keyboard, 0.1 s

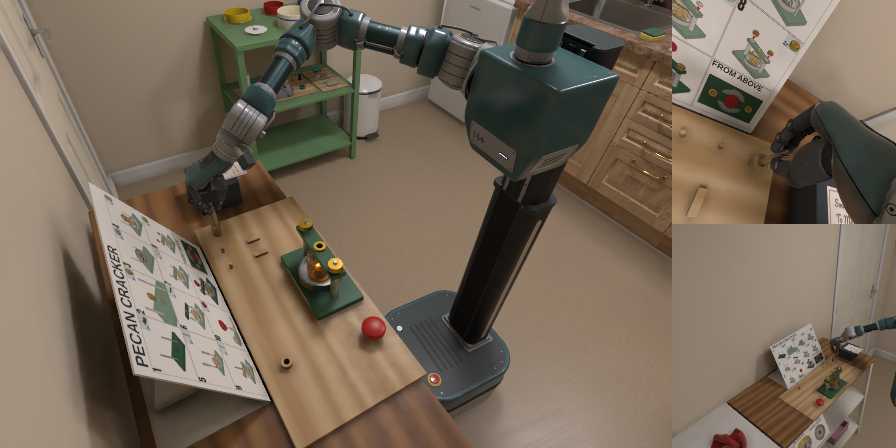R -278 647 714, -1 100 0, -94 -1 -33, 5, tips 15 35 125, 24 54 125, 6 57 125, -10 40 66, -21 39 60. Base. Camera 746, 1 70 71, 100 -2 0

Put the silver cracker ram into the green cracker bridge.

> x5 index 0 -1 0 ring 0 0 -1 little 0 0 -1
